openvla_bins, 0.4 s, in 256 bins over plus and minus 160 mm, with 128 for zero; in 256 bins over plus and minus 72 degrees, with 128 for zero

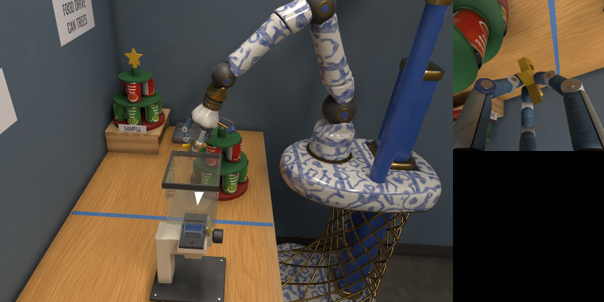R -108 -17 1120, -40 80 44, -71 2 -70, 12, tips 0 -13 146, 14 9 147, -12 4 145. Base. Camera 797, 5 -85 -53

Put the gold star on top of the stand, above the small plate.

140 82 117 128 131 130 0 128 128 128 128 127 128 129 129 128 128 128 128
